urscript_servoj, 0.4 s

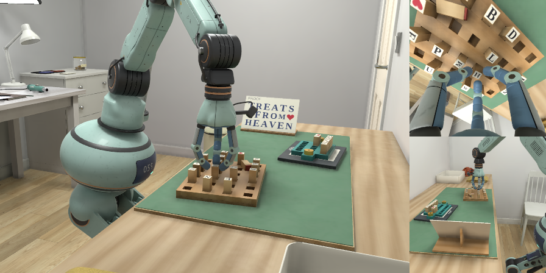R joints 42 29 87 9 57 31, 394 -363 65, 0 0 -100, 21 -98 0, 25, tips 0 -20 147, 17 10 147, -18 10 147. Torso joints 155. Base. Camera 652 -1195 345, -31 92 -24, 94 33 3
servoj([0.7353, 0.5006, 1.5099, 0.1562, 0.9946, 0.5453])
rq_move(211)
set_thumb([0.000, -0.020, 0.147])
set_index([0.017, 0.010, 0.147])
set_middle([-0.018, 0.010, 0.147])
set_torso([0.155])
set_base([0.000, 0.000, 0.0000])

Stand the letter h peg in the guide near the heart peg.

servoj([0.7344, 0.5055, 1.5140, 0.1572, 0.9851, 0.5441])
rq_move(222)
set_thumb([0.000, -0.017, 0.146])
set_index([0.013, 0.008, 0.145])
set_middle([-0.014, 0.008, 0.145])
